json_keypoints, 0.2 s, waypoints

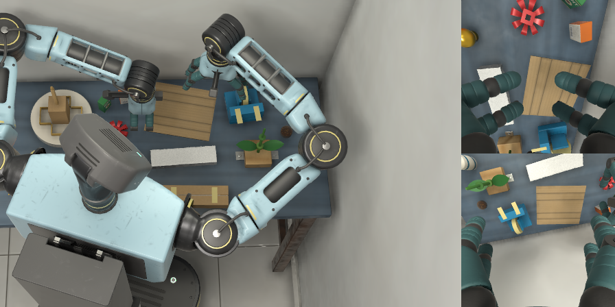R 438 -125 1080, -1 2 -100, -14 99 2, 112, tips 19 -66 131, 19 66 131, -19 66 131, -19 -66 131. L 393 46 908, 9 7 -99, 94 32 10, 30, tips 19 23 109, 19 -23 109, -19 -23 109, -19 23 109. Base. Camera -336 -277 2667, 36 4 -93, 29 -96 7
{"right": {"points": [439.2, -126.8, 1200.3, 447.1, -189.8, 1079.1, 428.4, -59.5, 1081.6], "thumb": [18.6, -65.9, 131.1], "index": [18.6, 65.7, 131.2], "middle": [-18.6, 65.7, 131.2], "ring": [-18.6, -65.7, 131.2]}, "left": {"points": [382.2, 37.5, 1026.9, 416.0, 53.7, 910.3, 369.1, 37.8, 905.1], "thumb": [18.6, 22.7, 108.8], "index": [18.6, -23.3, 108.9], "middle": [-18.6, -23.3, 108.9], "ring": [-18.6, 23.0, 108.9]}, "base": [0.0, 0.0, 0.000]}

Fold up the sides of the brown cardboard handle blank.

{"right": {"points": [438.4, -124.3, 1201.8, 447.4, -190.0, 1082.0, 428.7, -59.7, 1081.5]}, "left": {"points": [382.3, 37.2, 1026.9, 416.3, 53.6, 910.2, 369.0, 37.5, 905.0], "thumb": [18.6, 22.7, 108.9], "index": [18.6, -23.6, 108.7], "middle": [-18.6, -23.6, 108.7], "ring": [-18.6, 23.4, 108.6]}, "base": [-0.2, -0.2, 0.000]}
